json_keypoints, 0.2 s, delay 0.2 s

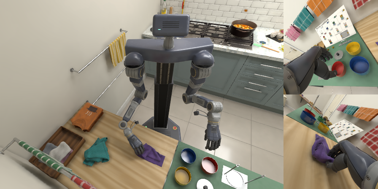R 420 -171 807, 30 29 -91, 65 63 42, 19, tips 15 28 125, 21 62 126, 4 62 125, -12 62 122, -28 63 109. L 429 253 1003, 18 -2 -98, -98 8 -18, 47, tips 15 -16 125, 21 -78 125, 4 -78 125, -13 -78 122, -28 -80 109. Base. Camera 819 -77 1899, -66 -9 -75, -7 100 -6
{"right": {"points": [383.7, -205.6, 916.3, 407.2, -183.7, 799.0, 432.9, -158.7, 815.5], "thumb": [14.8, 27.6, 124.5], "index": [20.9, 62.1, 126.0], "middle": [4.3, 62.0, 125.3], "ring": [-12.1, 62.2, 121.5], "little": [-27.5, 63.4, 109.2]}, "left": {"points": [407.5, 255.2, 1120.6, 396.2, 255.3, 996.5, 462.1, 250.0, 1008.7], "thumb": [14.8, -15.5, 124.7], "index": [21.1, -77.7, 125.5], "middle": [4.3, -77.8, 125.4], "ring": [-12.7, -78.3, 121.8], "little": [-27.7, -80.3, 109.0]}, "base": [0.0, 0.0, 0.000]}

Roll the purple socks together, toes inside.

{"right": {"points": [385.8, -203.3, 914.4, 415.5, -175.2, 801.1, 428.5, -162.6, 809.4], "thumb": [14.6, 35.9, 124.6], "index": [21.0, 51.2, 125.3], "middle": [4.3, 54.2, 125.5], "ring": [-12.1, 54.1, 121.6], "little": [-27.7, 55.2, 109.2]}, "left": {"points": [407.4, 255.2, 1120.6, 396.2, 255.3, 996.5, 462.0, 250.0, 1008.7], "thumb": [14.8, -14.8, 124.5], "index": [21.1, -78.0, 125.3], "middle": [4.3, -77.9, 125.3], "ring": [-12.3, -77.6, 121.2], "little": [-28.3, -79.7, 109.5]}, "base": [0.2, 0.2, 0.000]}
